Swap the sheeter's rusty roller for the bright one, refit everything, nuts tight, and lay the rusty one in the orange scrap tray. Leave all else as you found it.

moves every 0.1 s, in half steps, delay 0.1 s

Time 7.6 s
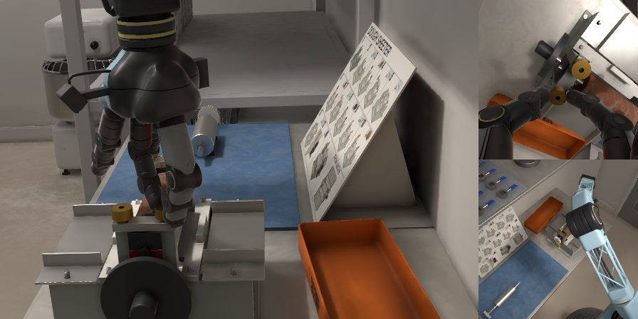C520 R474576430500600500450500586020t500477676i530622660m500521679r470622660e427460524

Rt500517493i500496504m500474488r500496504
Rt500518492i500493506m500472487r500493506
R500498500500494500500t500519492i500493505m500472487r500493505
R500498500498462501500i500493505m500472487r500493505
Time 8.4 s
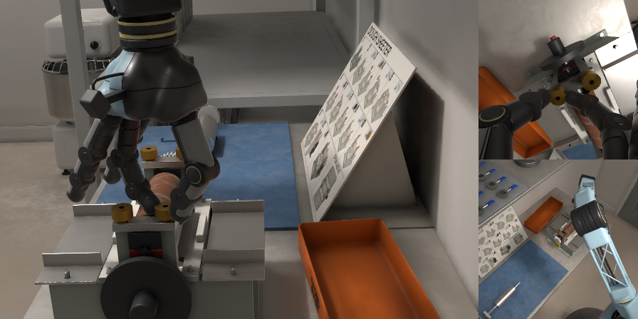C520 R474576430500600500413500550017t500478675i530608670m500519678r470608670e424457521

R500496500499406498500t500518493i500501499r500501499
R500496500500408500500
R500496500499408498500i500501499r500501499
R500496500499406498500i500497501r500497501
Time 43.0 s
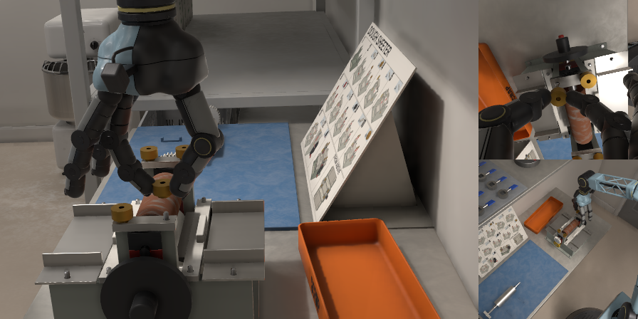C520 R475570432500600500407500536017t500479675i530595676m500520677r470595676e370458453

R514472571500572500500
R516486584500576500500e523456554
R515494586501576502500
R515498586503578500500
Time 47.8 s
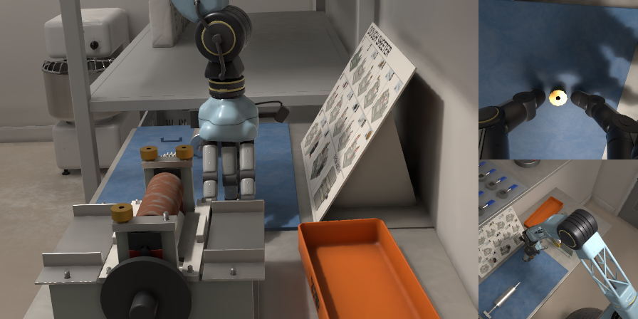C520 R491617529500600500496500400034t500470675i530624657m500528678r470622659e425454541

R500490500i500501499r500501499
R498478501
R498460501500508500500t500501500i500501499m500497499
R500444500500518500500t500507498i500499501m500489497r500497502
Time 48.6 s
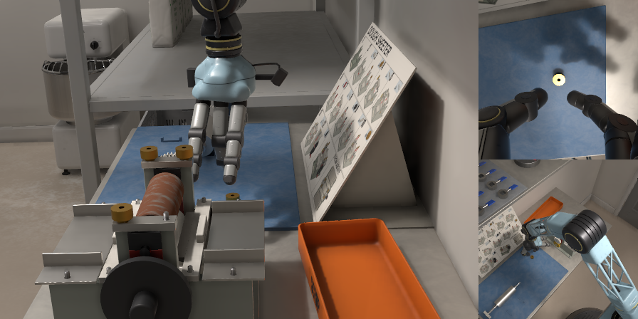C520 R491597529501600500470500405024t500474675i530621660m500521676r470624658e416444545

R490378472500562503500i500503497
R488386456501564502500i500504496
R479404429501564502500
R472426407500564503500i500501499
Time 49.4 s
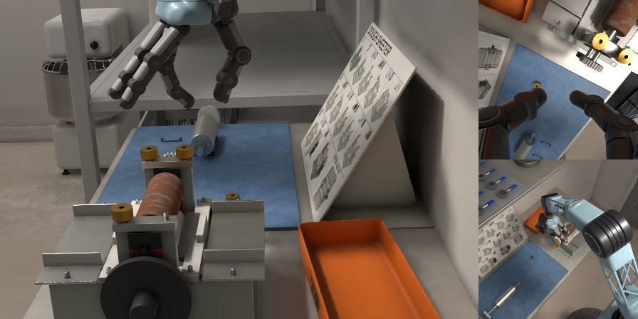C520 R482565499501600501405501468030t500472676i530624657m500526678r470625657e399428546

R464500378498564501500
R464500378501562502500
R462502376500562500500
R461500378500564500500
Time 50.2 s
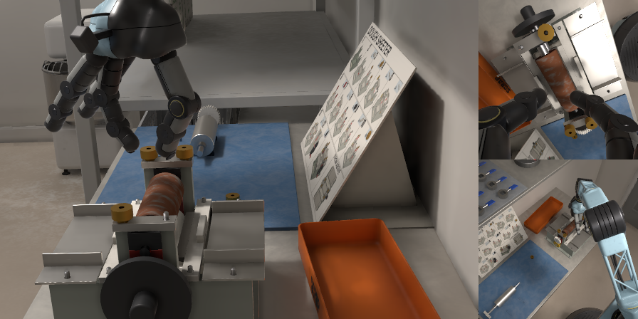C520 R467565448500600500419500558030t500472676i530624657m500526678r470625657e408437530

R472508414500544500500
R479516435500536500500
R487522462497524500500e525530490
R495524484497514500500e528526506
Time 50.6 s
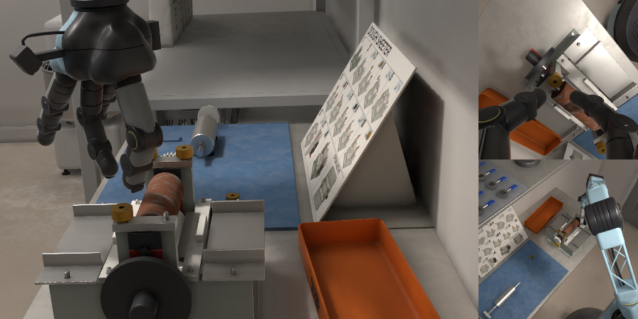C520 R462567431500600501440499580030t500472676i530624657m500526678r470625657e412443521

R500518497e518516509
hold
R497500497500500500500
hold
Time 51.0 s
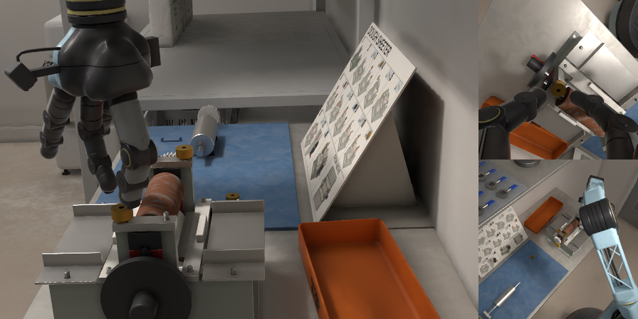C520 R461570430500600500443500582030t500472676i530624657m500526678r470625657e416447522

R501500502
R501506502
R500514503
R498524501
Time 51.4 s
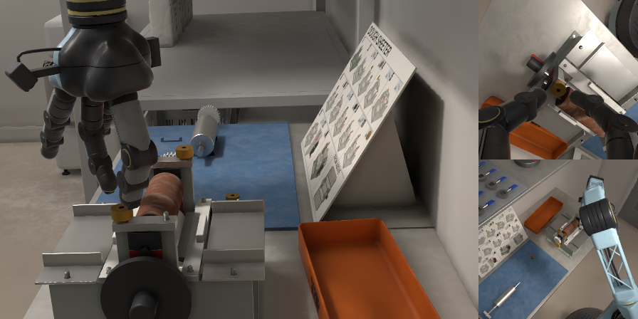C520 R461571430500600500443500582030t500472676i530624657m500526678r470625657e416447522

R500530500
R501524502
R501514502m500499500
R501504502t500504500m500495500
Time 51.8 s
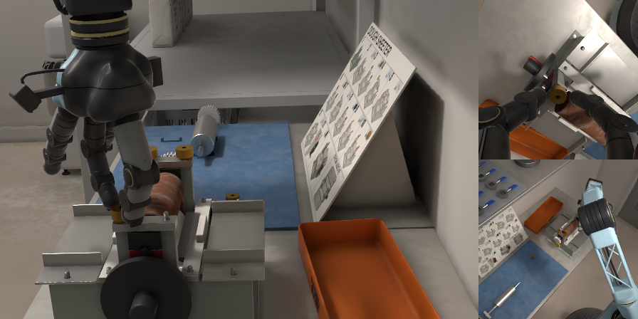C520 R462576431500600500443500582030t500472676i530624657m500526678r470625657e418449521

R500502500
Rt500504500m500495500
Rt500504500m500495500
Rt500504500m500499500
Rt500505499i500499502m500491497r500499501
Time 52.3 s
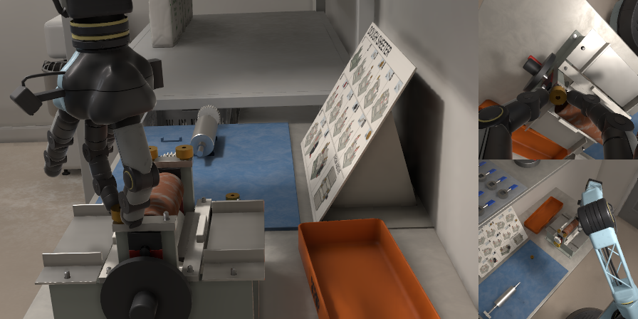C520 R462576431500600500443500582022t500476676i530624657m500521679r470625657e418449521

Rt500511496i500494505m500481492r500495504
R498500501500498500500t500518492i500493506m500471486r500491507
R500500500500468500500i500490508m500472487r500492507
R500498500499430498500t500518493i500493505m500472488r500492506
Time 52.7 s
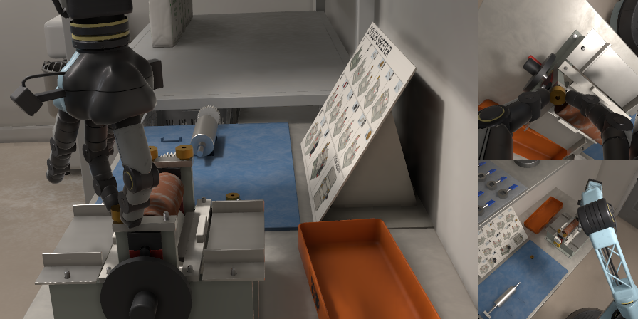C520 R462576431500600500441500581019t500477675i530616665m500519677r470619662e418449521

R500496500499408498500i500495503m500472488r500492506
R500496500499402498500i500498501r500492506
R500496500500402500500i500501499r500497502
R500496500499402498500
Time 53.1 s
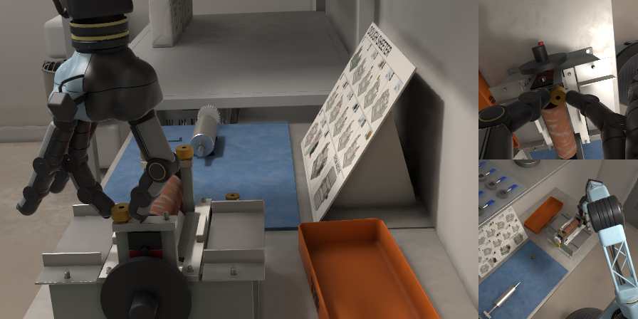C520 R462576431500600500404500527018t500478675i530604673m500520678r470607671e413445516

R500496500499402498500
R500496500499402498500i500505497r500499500
R500498500499402498500r500497501
R501496502499404498500r500496502
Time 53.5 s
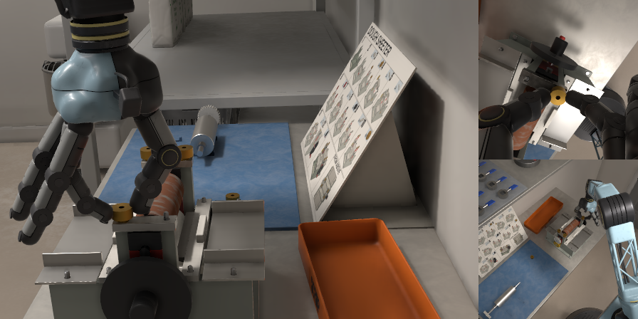C520 R462577431500600500410500456018t500478675i530604673m500520678r470607671e407442509

R501496502500404500500r500494503
R501496502500402500500r500493504
R500496500499402498500
R500496500499402498500
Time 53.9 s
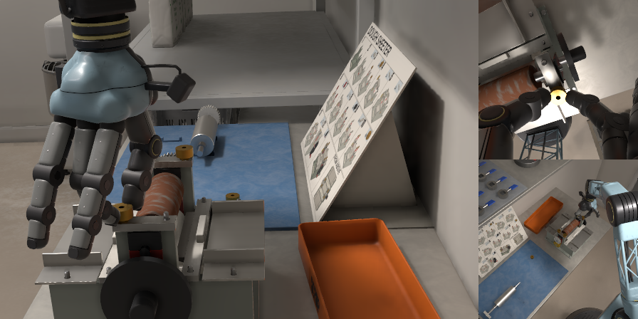C520 R462577431500600500461500408018t500478675i530608670m500520678r470600674e401440503

R500496500500402500500
R500496500500404500500
R498496501500404500500e466494464
R498496501500402500500
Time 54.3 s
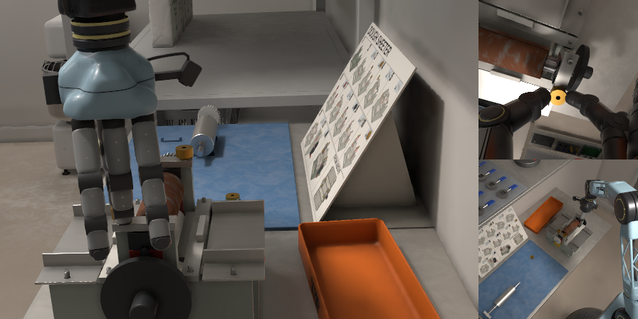C520 R462577431500600499531499405018t500478675i530608670m500519678r470598675e396438497

R498496501502402499500
R500496503502402499500
R498496501500404500500
R498496501500404500500
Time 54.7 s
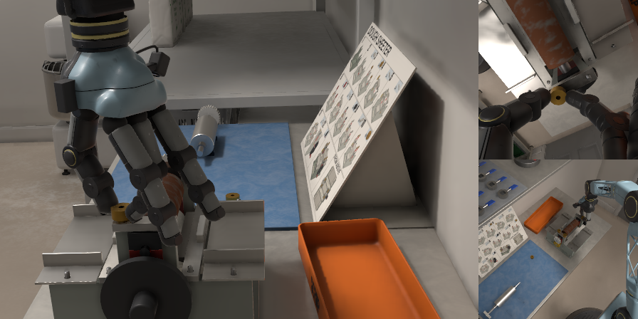C520 R462577431500600500586500450018t500478675i530608670m500519678r470598675e389438489

R498496501500402500500
R498496501500402500500
R498496501499404498500
R500496500499404498500
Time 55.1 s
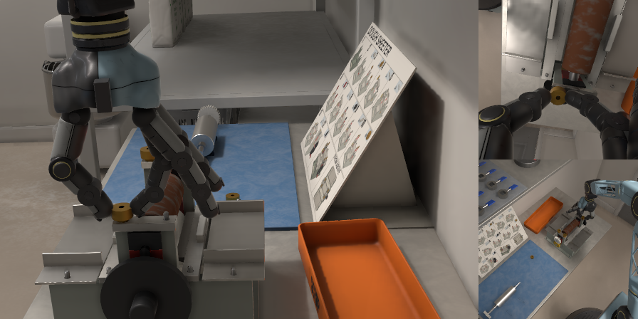C520 R462576431500600500598500519017t500478675i530608670m500519678r470598675e384439483

R499496498500402500500
R500496500498402501500
R500496500500402500500
R497496500500402500500
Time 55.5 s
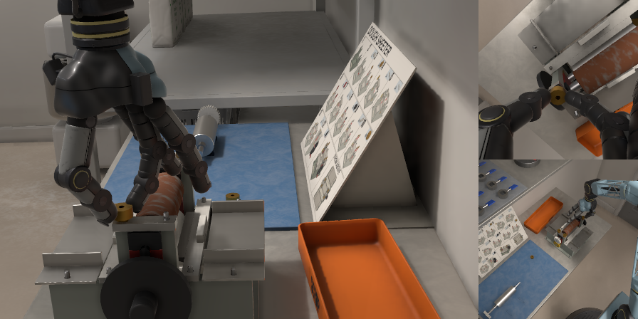C520 R462576431500600500561500579017t500478675i530608670m500519678r470598675e378440476

R499496498500402500500e467514462
R500496500499404498500
R500496500499404498500
R498496501500402500500
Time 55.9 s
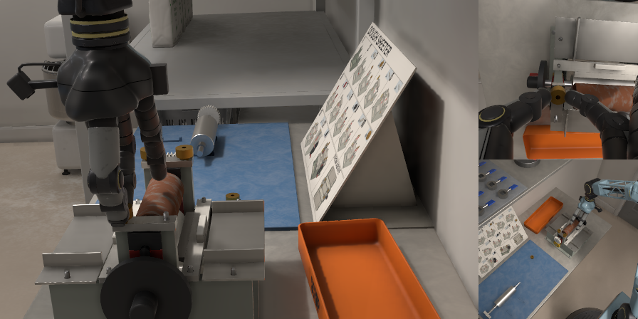C520 R462576431500600500494500600017t500478675i530608670m500519678r470598675e372443468

R500496500500402500500
R499496498500404500500
R499496498499404498500
R500496500499410498500t500513495m500479491r500499500
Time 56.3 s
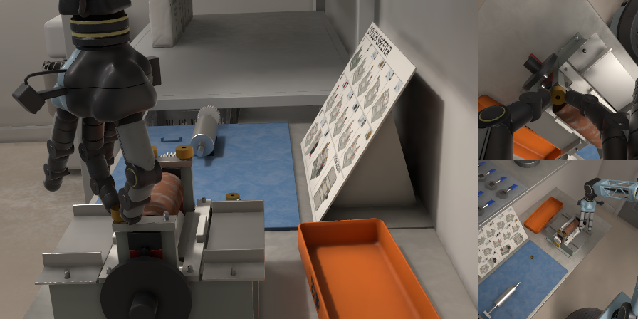C520 R462576431500600500430500571017t500478675i530608670m500519678r470598675e367447461

R498496501500442500500t500504499m500492498r500499500
R500498500500478500500t500499500m500501500r500501500
Rr500501500
Rt500499499m500500499
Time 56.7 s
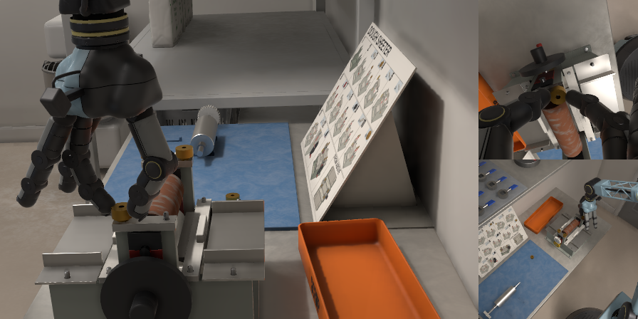C520 R462576431500600500409500542020t500477676i530608670m500521679r470598675e364450457

Rm500500499
Rt500497500m500502500
Rt500494501i500505496m500506500r500508495
Rt500494501i500511492m500506500r500514491
Rt500496501m500504500r500516490
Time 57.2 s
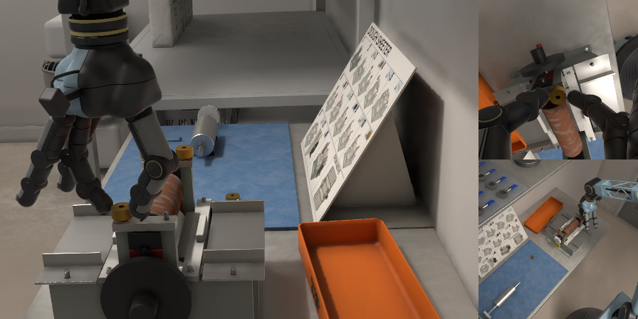C520 R462576431500600500410500543027t500474675i530609670m500524678r470601674e364450457

Rt500499500i500508494r500516489
Ri500505496r500514490
Ri500505496r500510492
hold
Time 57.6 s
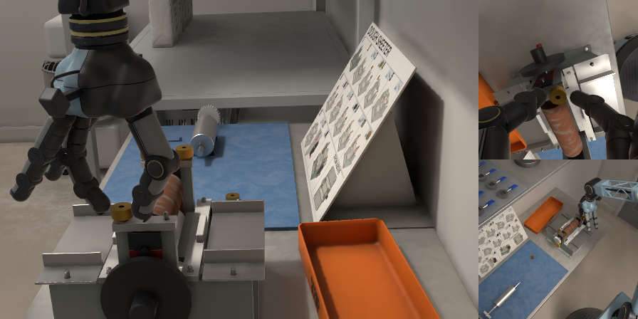C520 R462576431500600500410500543032t500471676i530617664m500527678r470620661e364450457

Ri500505496
R500498500500506500500i500505495r500501499
R500498500500540500500
R500500500500576500500i500504496e518484522
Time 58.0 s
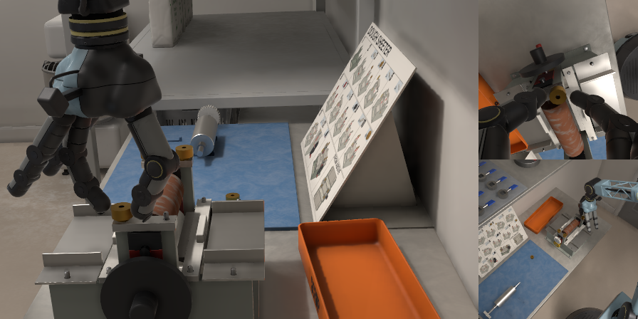C520 R462576431500600500412500547032t500472676i530621660m500527678r470624658e364450457

R500500503500594500500
R498500501501596502500
R501498502501596502500
R501498502500596500500
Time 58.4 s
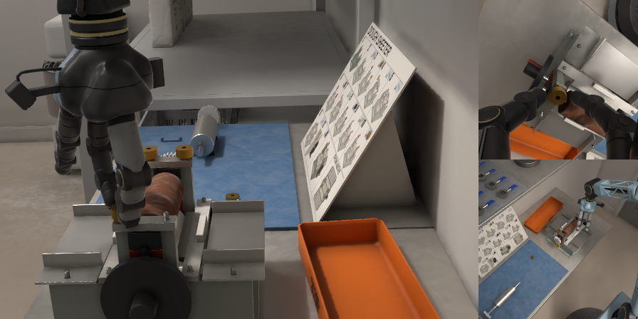C520 R462576431500600500461500592032t500472676i530621660m500527678r470624657e368446463

R500500500500596500500i500505496
R500498500500596500500
R500500500500596500500
R500500500500596500500i500501499
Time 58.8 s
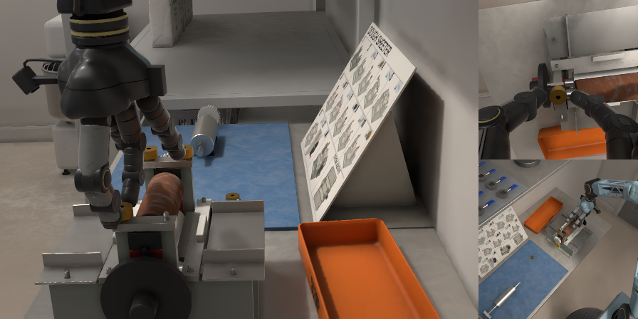C520 R462576431500600500531500595032t500472676i530624657m500527678r470624657e374442471

R500500500502596499500
R500500500503596500500
R500500500501596502500
R501498502500596500500
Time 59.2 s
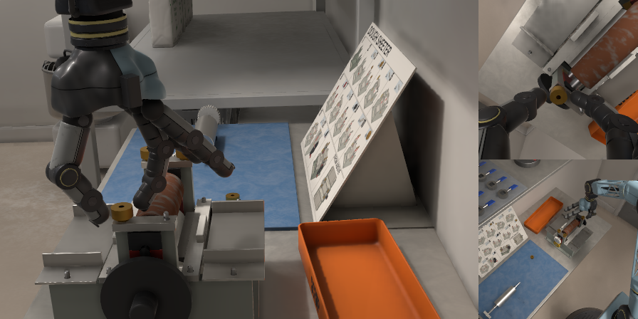C520 R462576431500600501586500552032t500472676i530625657m500527678r470624657e380440477

R500498503500596500500
R498500501501596502500e523496528
R500502500501596502500
R500500500500596500500
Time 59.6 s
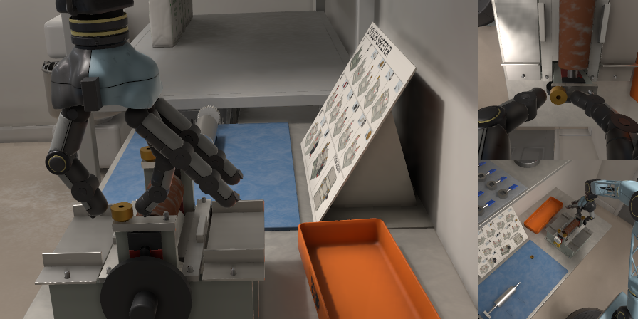C520 R462576431500600500599500483032t500472676i530625657m500527678r470624657e385438484

R500498500500596500500
R498500501500596500500
R500502500501596502500
R500500500501596502500
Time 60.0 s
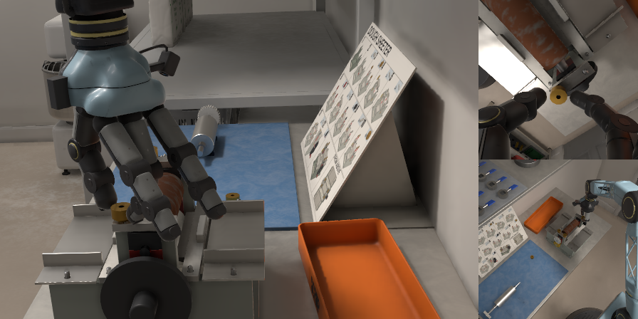C520 R462576431500600500563500423032t500472676i530625657m500527678r470624657e390438491

R500498500500596500500
R500500500500596500500
R501500502500596500500
R500502500500596500500
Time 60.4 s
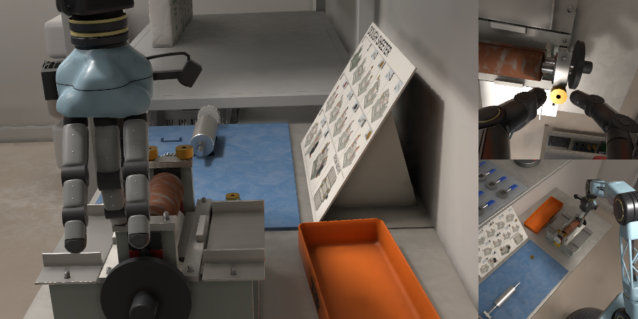C520 R462576431500600500497500400032t500472676i530625657m500527678r470624657e396438498

R500502500501596502500
R500500500501596502500
R500500500500596500500
R498500501500596500500
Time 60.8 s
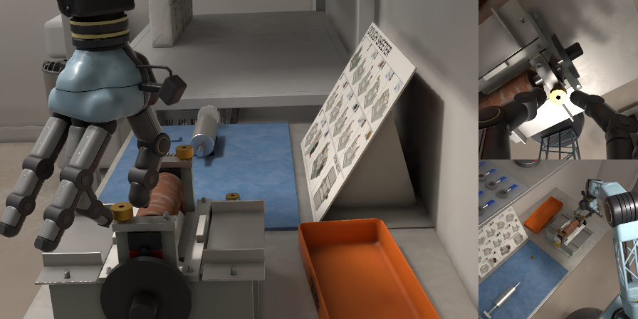C520 R462576431500600500432500426032t500472676i530625657m500527678r470624657e402440504

R498500501501596502500e526510526
R503502500501596502500
R502500499500596500500
R500500500500596500500
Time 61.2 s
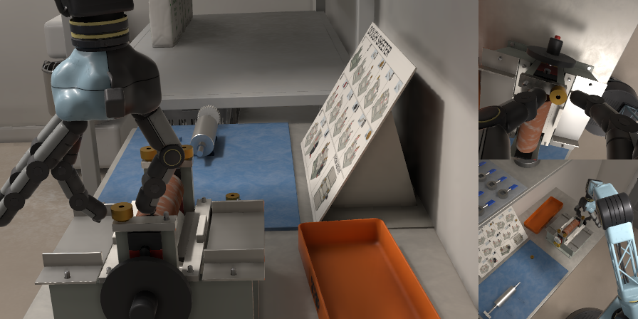C520 R462576431500600500401500489032t500472676i530625657m500527678r470624657e408442510

R498500501501594502500t500501500m500499500
R500502500501564502500t500504500m500495500
R500500500500526500500t500505500
Rm500495500
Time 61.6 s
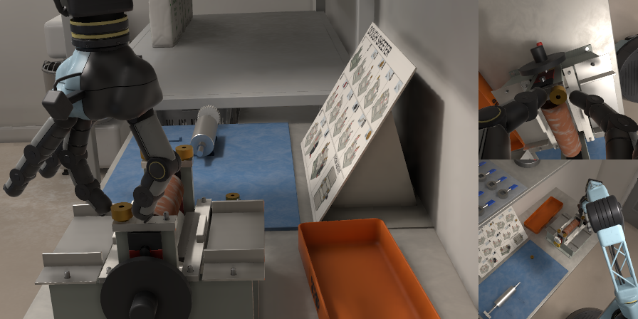C520 R462576431500600500410500543028t500473676i530625657m500524678r470624657e413446516

Rt500505500m500495500
Rt500505500m500495500
Rt500499500m500499500
Rt500505498i500498502m500491496r500498501
Rt500512495i500494505m500480492r500495505
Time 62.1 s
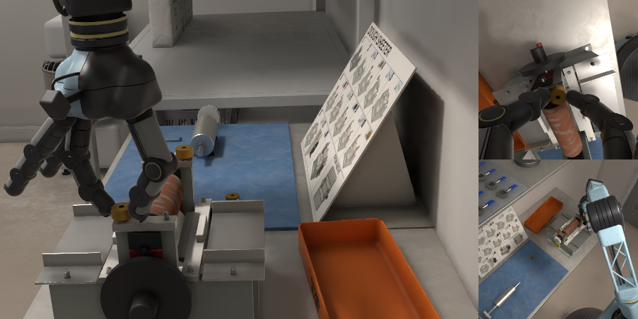C520 R462576431500600500410500543020t500477676i530625657m500521679r470624657e413445516

Rt500519492i500493506m500472487r500493506
R500500500500498500500i500492506r500492506
R500498500500468500500t500518493i500492506m500473488r500492506
R500498500498430501500t500518493i500492506r500492506
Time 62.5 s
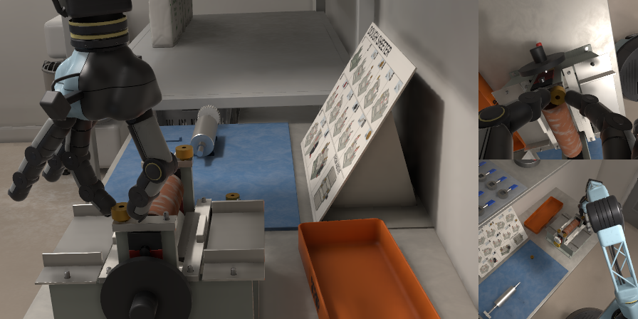C520 R461576431500600500409500542017t500478675i530618662m500518677r470618663e413446516

R500498500499408498500i500492505r500492505
R500498500499404498500i500492505r500492505
R500498500499404498500i500492505r500492505
R500498500500404500500i500492505r500492505
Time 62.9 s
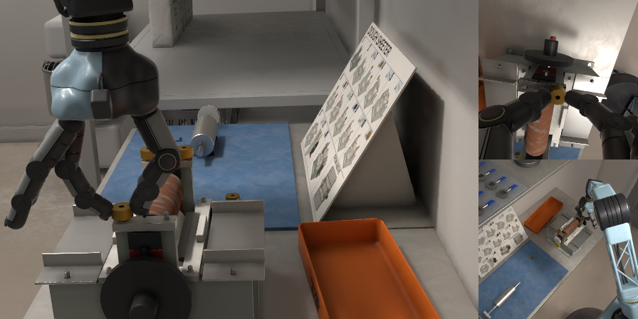C520 R461576431500600500401500484017t500478675i530608669m500519677r470608670e408443511

R501498502500402500500i500492505r500492505
R501498502499402498500
R501496502499404498500
R500496500500404500500
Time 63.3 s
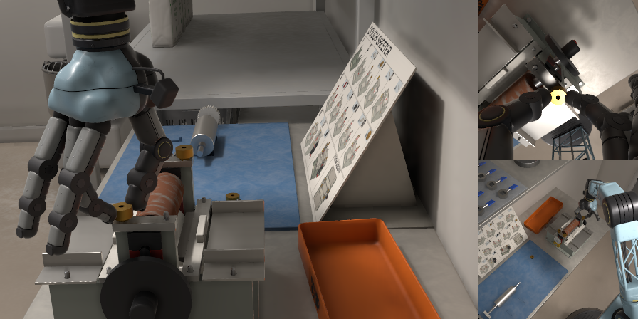C520 R461576431500600500436500423017t500479675i530600674m500519678r470599675e403440505

R500498500500404500500
R500496500499404498500
R500496500500404497500
R500498500500404500500
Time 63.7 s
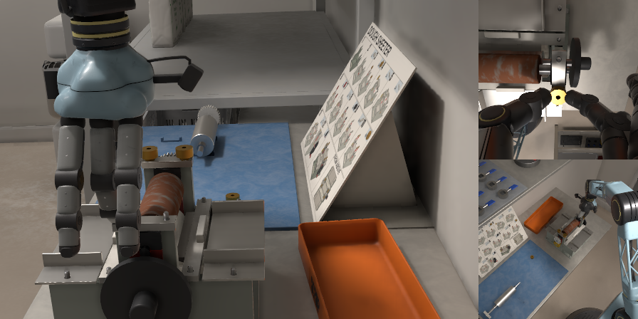C520 R462576431500600499501499400017t500479675i530599675m500519678r470598675e397438499

R500496500500404500500e468498464
R500496503500402500500
R498496501500402500500
R500496500500404500500
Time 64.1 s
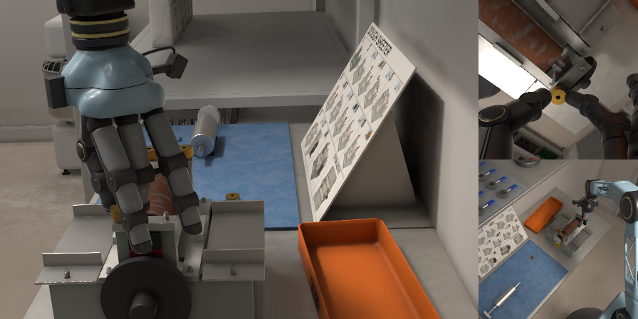C520 R462576431500600500567500426017t500479675i530599675m500519678r470598675e391438491

R498496501500404500500
R498496501500404500500
R498496501500404500500
R498496501500404500500
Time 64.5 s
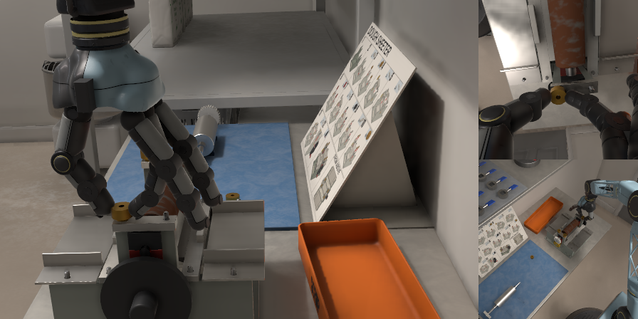C520 R462576431500600500599500487017t500479675i530599675m500519678r470598675e386438485

R498496501500404500500
R498496501500404500500
R498496501500404500500i500499500m500472486r500500499
R498496501500404500500e467510462
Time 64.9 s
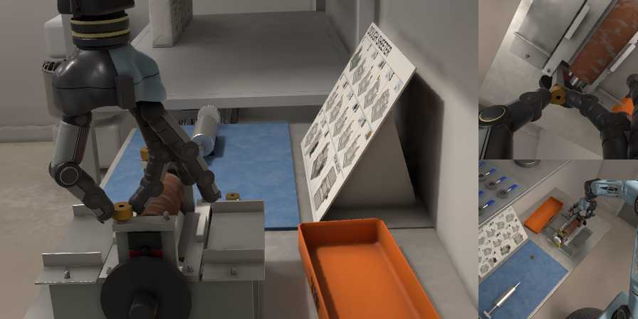C520 R462576431500600500583500555017t500479675i530599675m500519678r470598675e380440478

R498496501499402498500
R497496500499402498500i500498501m500472487r500497501
R497496500500404500500
R497496500500404500500
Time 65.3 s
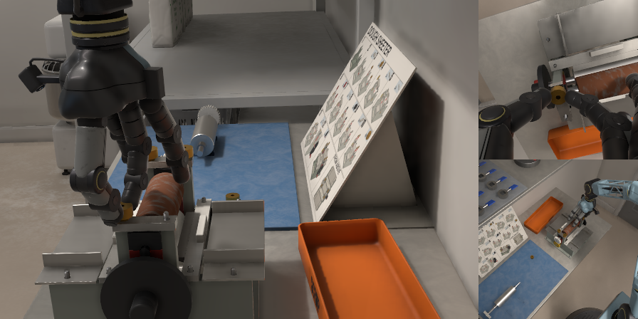C520 R462576431500600500526500596017t500479675i530597675m500519678r470597675e374442471

R497496500500404500500
R497496500500404500500
R499496498500404500500
R497496500499404498500
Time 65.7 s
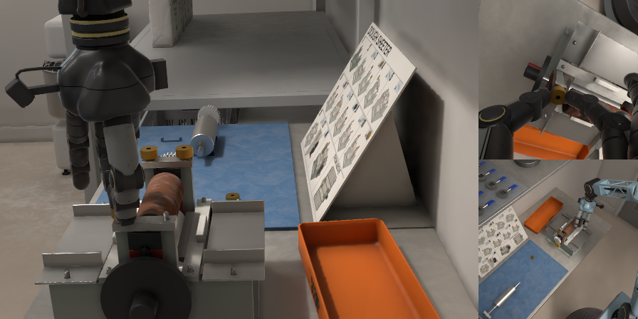C520 R462576431500600500457500590017t500479675i530596676m500519678r470595676e369446464

R497496500499404498500t500516494i500499500m500473488
R497496500500428500500t500508497m500487495
R499496498500466500500t500501500i500501500m500501500
R499496498t500500499i500501500
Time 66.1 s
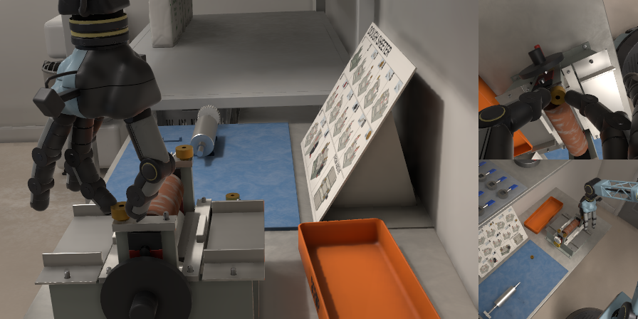C520 R462576431500600500411500546017t500478675i530595676m500519678r470595676e364450457

Rt500499500
Rm500500499
Rt500499500m500501500
Rt500495500i500503498m500506500r500504498
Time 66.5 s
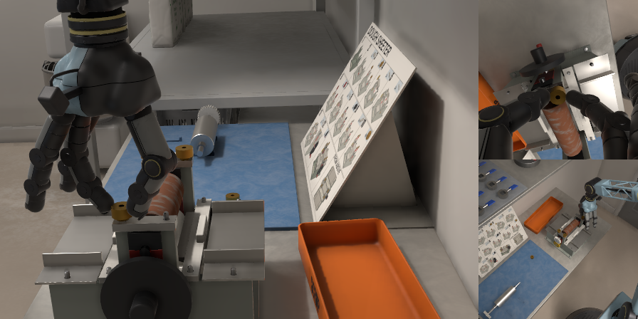C520 R462576431500600500410500543021t500477676i530596676m500521678r470595676e364450457

Rt500493500i500515491m500506500r500515492
Ri500517490r500520489
Rt500498500i500518488m500502500r500520488
Ri500515489r500515489
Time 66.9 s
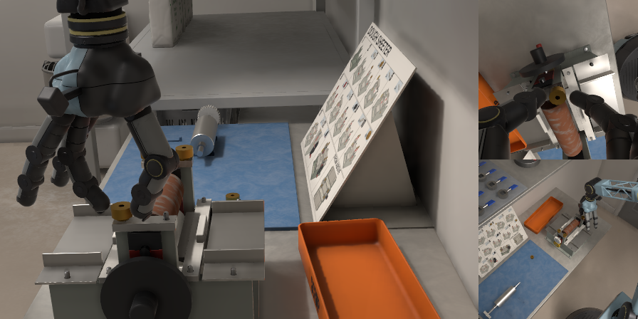C520 R462576431500600500410500543032t500471676i530610668m500526678r470610668e364450457

Ri500512491r500510492
Ri500508493r500507494
hold
Ri500501499
